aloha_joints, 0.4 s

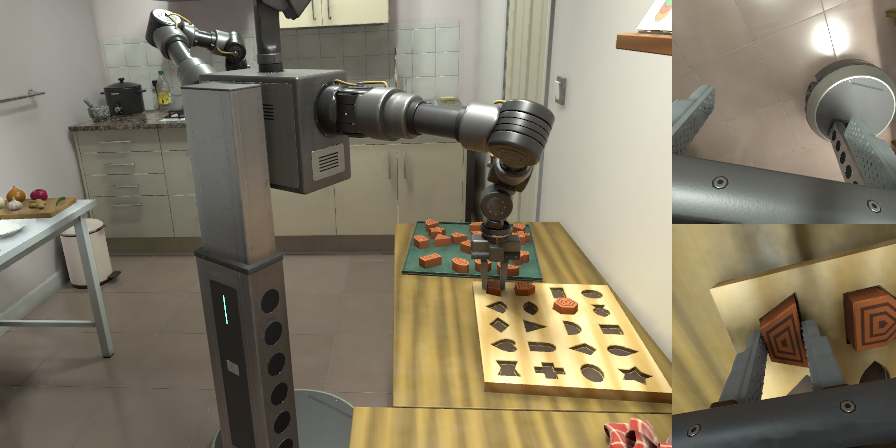R joints 87 95 -123 125 -59 -20 -96, 231 -525 820, 0 0 -100, 51 -86 0, 31. L joints -12 123 7 118 -68 25 129, 371 517 1097, 0 0 -100, 0 -100 0, 110. Torso joints 757. Base. Camera -939 -1059 1433, 71 62 -34, 65 -76 -5
[-0.201, 2.145, 0.123, 2.067, -1.188, 0.436, 2.248, 1.00, 1.512, 1.651, -2.147, 2.174, -1.021, -0.343, -1.679, 0.28, 0.757, 0.000, 0.000, 0.000]

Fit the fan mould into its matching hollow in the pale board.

[-0.200, 2.144, 0.123, 2.067, -1.189, 0.435, 2.247, 1.00, 1.521, 1.663, -2.126, 2.188, -1.054, -0.335, -1.668, 0.34, 0.757, 0.000, 0.000, 0.000]
